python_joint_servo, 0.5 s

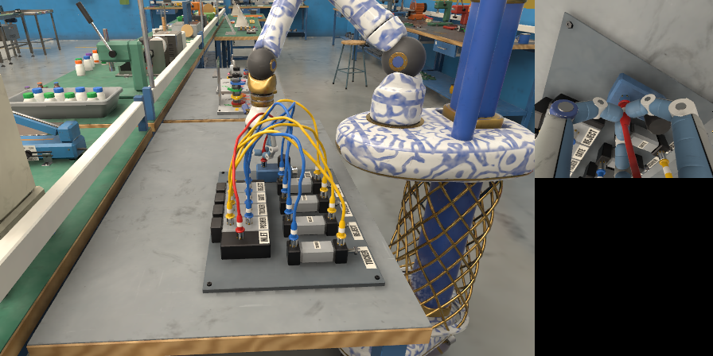R joints 35 45 54 121 -55 44 -124, 440 61 880, -1 1 -100, -100 1 1, 7, tips 0 -10 128, 12 4 131, -12 4 130. Torso joints 568. Base. Camera 479 1047 1309, -5 -89 -45, -100 5 -1
arm.servo_j([0.613, 0.786, 0.943, 2.120, -0.964, 0.761, -2.165])
arm.gripper.move(0.007)
arm.move_thumb(0.000, -0.010, 0.128)
arm.move_index(0.012, 0.004, 0.131)
arm.move_middle(-0.012, 0.004, 0.130)
torso.move(0.568)
base.move(0.000, 0.000, 0.000)

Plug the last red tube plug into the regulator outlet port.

arm.servo_j([0.608, 0.791, 0.933, 2.121, -0.976, 0.752, -2.159])
arm.gripper.move(0.013)
arm.move_thumb(0.000, -0.013, 0.128)
arm.move_index(0.014, 0.005, 0.131)
arm.move_middle(-0.015, 0.006, 0.131)
